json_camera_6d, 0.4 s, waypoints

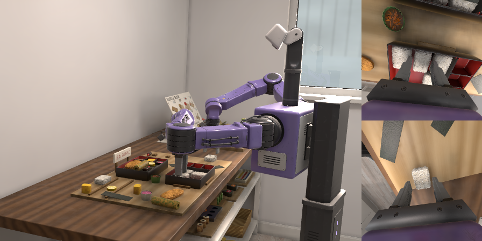R 147 143 2036, -4 98 17, -91 -11 41, 54. L 1 204 1715, -4 99 17, 34 -14 93, 49. Base. Camera 542, 4 -99 -17
{"right": {"position": [0.147, 0.143, 2.036], "rotation": [-0.423, 0.137, -0.896, -0.905, -0.106, 0.411], "gripper": 0.054}, "left": {"position": [0.001, 0.204, 1.715], "rotation": [-0.941, -0.090, 0.326, 0.337, -0.144, 0.931], "gripper": 0.049}, "base": [0.000, 0.000, 0.000]}

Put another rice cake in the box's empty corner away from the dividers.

{"right": {"position": [0.147, 0.143, 2.035], "rotation": [-0.423, 0.137, -0.896, -0.905, -0.106, 0.411], "gripper": 0.054}, "left": {"position": [-0.001, 0.185, 1.711], "rotation": [-0.945, -0.088, 0.314, 0.324, -0.145, 0.935], "gripper": 0.049}, "base": [0.000, 0.000, 0.000]}
